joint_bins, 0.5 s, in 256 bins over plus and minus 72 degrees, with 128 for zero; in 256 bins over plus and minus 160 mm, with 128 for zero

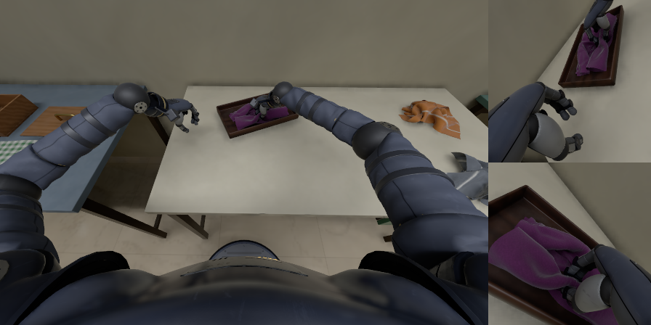R joints 70 19 -80 59 57 -47 24, 717 -78 870, 3 1 -100, 93 38 4, 0, tips 16 44 122, 23 57 124, 6 55 123, -10 43 56, -22 42 51. L joints 54 54 -54 109 60 -61 19, 565 201 963, 7 -5 -100, -87 49 -9, 29, tips 15 -25 124, 23 -69 125, 6 -69 125, -10 -41 66, -21 -39 60. Torso joints 704. Base. Head 0 57. Camera 119 0 1402, 54 0 -84, 0 -100 0

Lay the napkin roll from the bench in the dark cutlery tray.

129 127 128 126 130 126 126 77 126 104 134 130 144 131 128 144 131 128 126 136 128 126 133 128 128 128 128 128 128 128 78 128 128 128 128 128 128 128 128 128 128 128 128 128 128 128 128 128 128 128 128 128
